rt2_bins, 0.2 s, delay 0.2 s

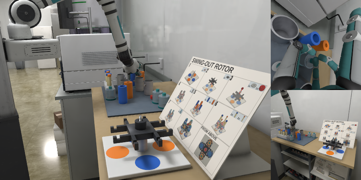R 685 113 107, 61 54 -57, 70 -71 8, 13, tips 0 -15 132, 113 -37 129, 9 12 132, -9 12 132, -111 -35 131. Base. Camera -87 -1059 376, 53 80 -27, 83 -56 -3

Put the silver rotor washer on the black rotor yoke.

0 128 128 128 128 128 128 233 128 128 128 128 128 128 128 128 128 128 128 128 128 128 127 128 128 128
